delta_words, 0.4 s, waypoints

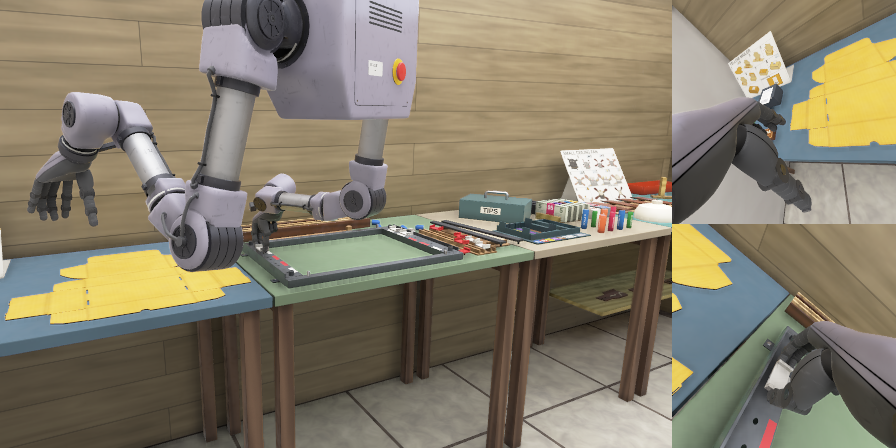R -230 415 1515, -3 100 1, -50 -2 87, 39, tips 16 19 124, 23 74 125, 5 73 125, -12 43 56, -28 40 51. L -510 206 962, 0 100 0, 84 0 -54, 96, tips 15 12 123, 26 -105 124, 5 -106 125, -16 -106 122, -40 -102 103. Base. Camera 462, 0 22 98, 100 0 0

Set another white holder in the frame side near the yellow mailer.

R down 12 tipaway 0 close 15t505544482i498476493m500477492r500500500l500500500 Lt500500500
